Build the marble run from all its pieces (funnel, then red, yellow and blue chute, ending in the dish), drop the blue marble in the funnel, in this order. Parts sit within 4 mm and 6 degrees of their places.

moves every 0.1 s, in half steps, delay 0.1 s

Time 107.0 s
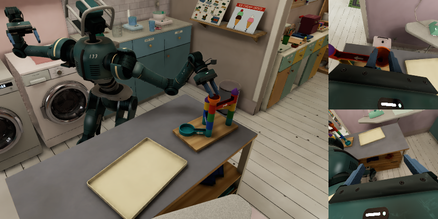C535 R323610550551556434423495437110e270643616 L568653495545563437419499442031e517680562

L489460517
L482438527
L476426535e524448521
L475424537e524438538
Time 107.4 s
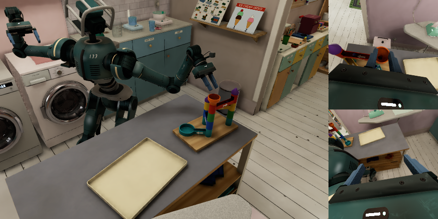C535 R323610550551556434423495437110e270643616 L565642500545563436418499442031e521674563

L476432533e520436542
L482450524e511452537
L487466516e507464530
L494482508e503480517
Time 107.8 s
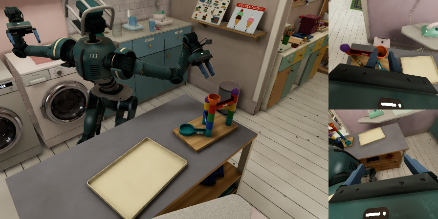C535 R323610550551556434423495437110e270643616 L561630505545563437418500442031e523663571

hold
hold
hold
hold
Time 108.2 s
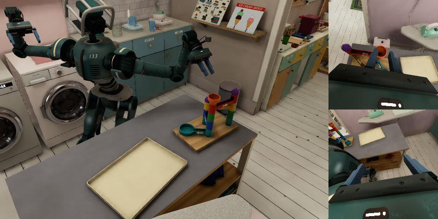C535 R323610550551556434423495437110e270643616 L561630505545563437418499442031e524662572

hold
hold
hold
hold
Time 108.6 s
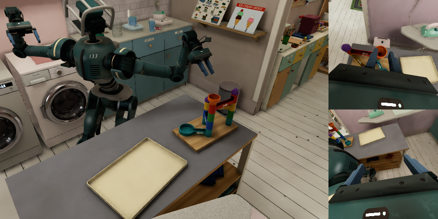C535 R323610550551556434423495437110e270643616 L561630505545563437418499442031e524662572

hold
hold
hold
hold
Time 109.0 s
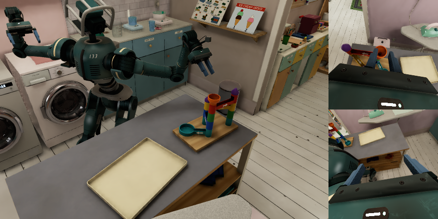C535 R323610550551556434423495437110e270643616 L561630505545563437418499442031e524662572

hold
hold
hold
hold
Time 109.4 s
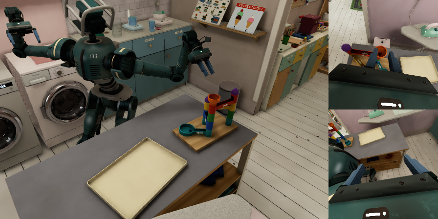C535 R323610550551556434423495437110e270643616 L561630505545563437418499442031e524662572

hold
hold
hold
hold
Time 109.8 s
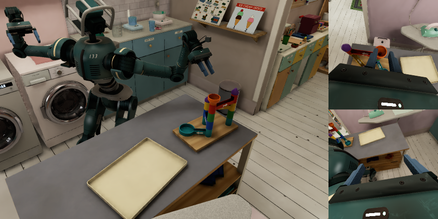C535 R323610550551556434423495437110e270643616 L561630505545563437418499442031e524662572

hold
hold
hold
hold
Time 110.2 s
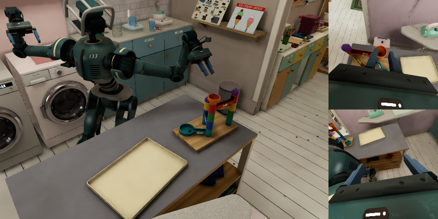C535 R323610550551556434423495437110e270643616 L561630505545563437418499442031e524662572

hold
hold
hold
hold
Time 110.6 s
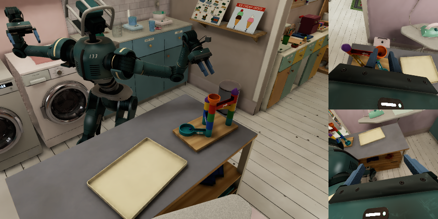C535 R323610550551556434423495437110e270643616 L561630505545563437418499442031e524662572

hold
hold
hold
hold
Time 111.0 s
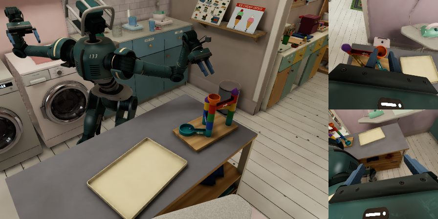C535 R323610550551556434423495437110e270643616 L561630505545563437418499442031e524662572

hold
hold
hold
hold
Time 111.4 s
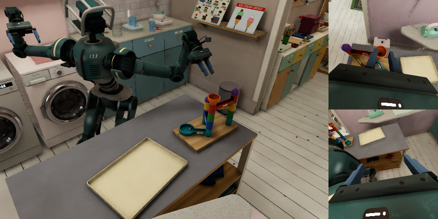C535 R323610550551556434423495437110e270643616 L561630505545563437418499442031e524662572

hold
hold
hold
hold
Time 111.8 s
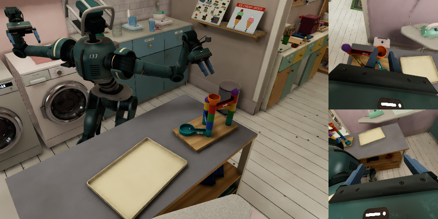C535 R323610550551556434423495437110e270643616 L561630505545563437418499442031e524662572

done
